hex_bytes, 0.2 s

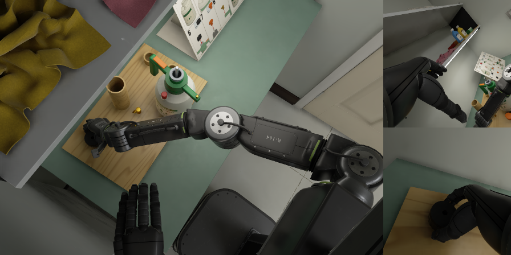R -231 1014 252, -27 94 -20, -59 0 80, 58, tips 12 3 105, 20 75 105, 5 74 105, -9 34 56, -18 33 50. L -16 503 0, -3 82 57, 5 57 -82, 81, tips 13 10 103, 18 -89 104, 3 -90 105, -11 -90 102, -24 -88 86. Base. Camera 1039, 9 96 28, 100 -9 0

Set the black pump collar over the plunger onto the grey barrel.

8008008008008008005ED8028288007FF7CE8007FF7CB800800800800800800800800800800800800800000800800800800800800800800800800800800800800800800800800
